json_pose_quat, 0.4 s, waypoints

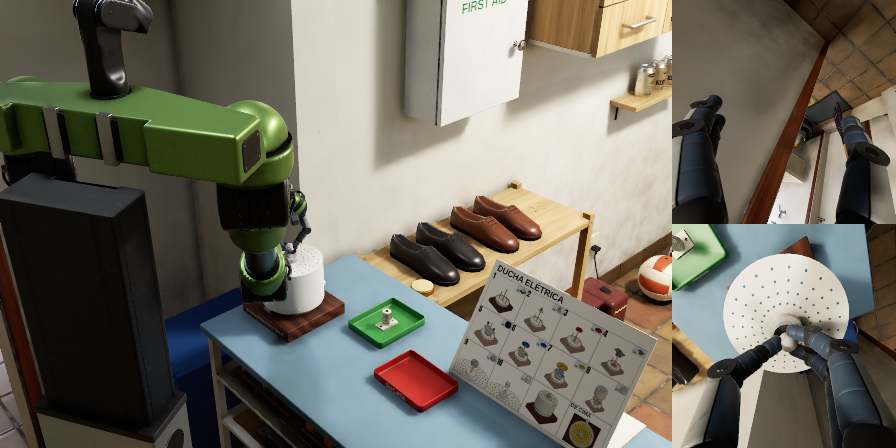R 621 -45 1076, 0 0 -100, -62 78 0, 3, tips 0 -9 143, 12 11 146, -12 11 146. L 532 686 1112, 33 34 -88, -94 6 -33, 126, tips 0 75 145, 12 -74 147, -12 -74 147. Base. Camera -994 -765 2129, 82 30 -49, 34 -94 -2
{"right": {"position": [0.621, -0.045, 1.076], "rotation": [0.000, -0.329, 0.944, 0.002], "gripper": 0.003, "thumb": [0.000, -0.009, 0.143], "index": [0.012, 0.011, 0.146], "middle": [-0.012, 0.011, 0.146]}, "left": {"position": [0.532, 0.686, 1.112], "rotation": [0.247, -0.685, 0.686, 0.004], "gripper": 0.126, "thumb": [0.000, 0.075, 0.145], "index": [0.012, -0.074, 0.147], "middle": [-0.012, -0.074, 0.147]}, "base": [0.000, 0.000, 0.000]}

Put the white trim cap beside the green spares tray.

{"right": {"position": [0.621, -0.045, 1.084], "rotation": [0.001, -0.329, 0.944, 0.002], "gripper": 0.000, "thumb": [0.000, 0.020, 0.125], "index": [0.012, -0.018, 0.129], "middle": [-0.012, -0.018, 0.129]}, "left": {"rotation": [0.248, -0.685, 0.686, 0.004]}, "base": [0.000, 0.001, 0.000]}
